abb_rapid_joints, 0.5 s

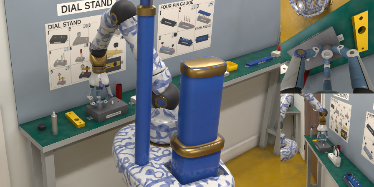R joints -45 26 -34 117 21 45 -47, 438 115 64, -3 1 -100, 70 71 -1, 28, tips 0 -23 147, 20 11 147, -18 11 146. Torso joints 474. Base. Camera -1149 717 895, 81 -41 -42, -44 -90 2
MoveAbsJ [-45.3,25.6,-34.4,116.6,21.2,45.3,-47.4], vmax, fine, tool0;
g_MoveTo 28.1;
Set_thumb [0.0,-22.6,146.5];
Set_index [19.6,11.3,146.7];
Set_middle [-18.1,10.6,146.3];
Set_torso [474.3];
Set_base [0.0,0.0,0.0];

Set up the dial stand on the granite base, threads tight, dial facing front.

MoveAbsJ [-45.3,25.6,-36.9,111.3,20.3,50.9,-40.3], vmax, fine, tool0;
g_MoveTo 36.8;
Set_thumb [0.0,-26.7,146.5];
Set_index [22.1,12.8,146.7];
Set_middle [-22.5,13.4,146.2];
